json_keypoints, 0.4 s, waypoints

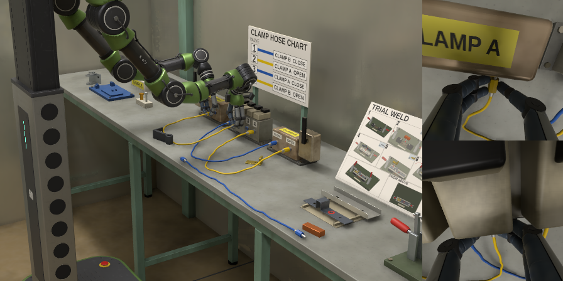R 650 -148 58, -2 -1 -100, -4 -100 1, 10, tips 0 -15 144, 12 12 146, -12 12 145. L 648 53 58, 0 0 -100, 6 -100 0, 10, tips 0 15 145, 12 -12 146, -12 -13 146. Base. Camera -824 -2383 976, 49 80 -35, 85 -52 0
{"right": {"points": [652.8, -147.7, 178.0, 650.9, -133.4, 57.9, 649.7, -163.4, 58.1], "thumb": [0.0, -15.0, 144.2], "index": [11.5, 11.9, 146.1], "middle": [-11.5, 12.5, 145.4]}, "left": {"points": [647.8, 52.4, 178.3, 649.1, 37.5, 58.3, 647.2, 67.8, 58.4], "thumb": [0.0, 14.8, 145.5], "index": [11.5, -12.1, 145.9], "middle": [-11.5, -13.3, 145.5]}, "base": [0.0, 0.0, 0.000]}

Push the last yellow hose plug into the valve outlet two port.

{"right": {"points": [654.2, -148.0, 178.1, 652.5, -138.7, 58.1, 651.6, -158.7, 58.2], "thumb": [0.0, 9.7, 132.7], "index": [11.5, -12.6, 133.3], "middle": [-11.5, -12.0, 131.7]}, "left": {"points": [650.4, 52.6, 178.3, 651.7, 42.9, 58.3, 650.4, 62.9, 58.3], "thumb": [0.0, -13.2, 129.5], "index": [11.5, 10.9, 133.9], "middle": [-11.5, 10.7, 133.0]}, "base": [0.1, 0.0, 0.000]}
